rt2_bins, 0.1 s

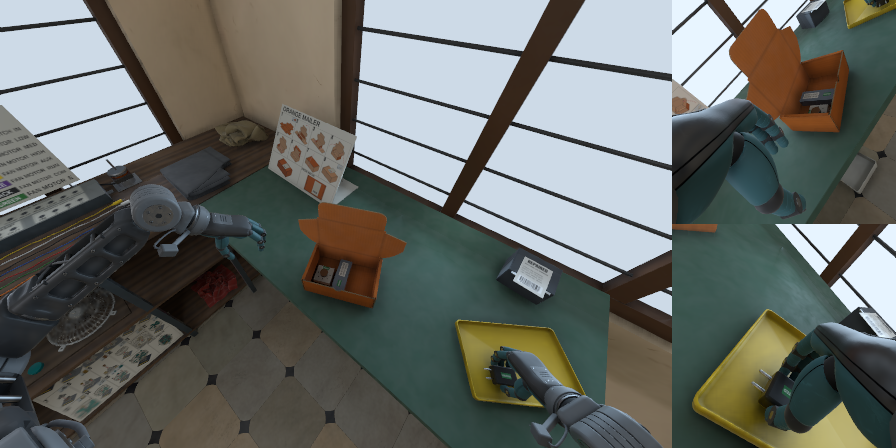R 474 -292 22, 0 1 -100, 92 38 1, 34, tips 16 21 124, 20 71 125, 4 70 125, -12 69 122. L 414 396 179, 1 1 -100, -79 62 0, 60, tips 14 -10 124, 21 -84 125, 4 -84 125, -13 -84 121. Base. Camera 229 35 677, 58 29 -76, 45 -89 0

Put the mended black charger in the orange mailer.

0 128 130 141 128 128 128 202 128 128 128 128 128 128 128 128 128 128 128 128 128 128 128 128 128 128 96 128 128 128 128 128 128 128 128 128 128 128 128 128 128 128
